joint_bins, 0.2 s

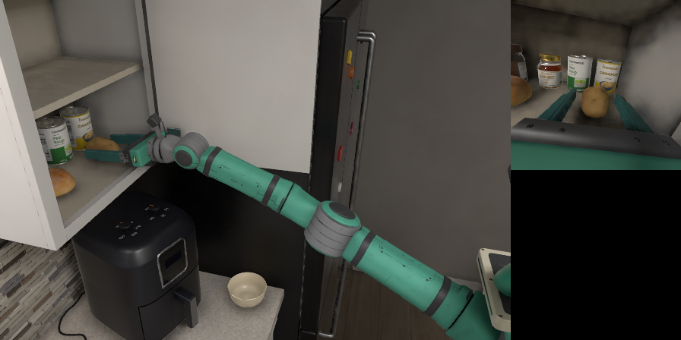R joints -65 104 -72 23 -107 27 6, 264 1030 540, 7 99 -12, 100 -7 0, 93. Camera -597 334 1019, 84 26 -47, 29 -96 0

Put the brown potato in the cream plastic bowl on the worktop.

127 128 129 125 130 128 124 107
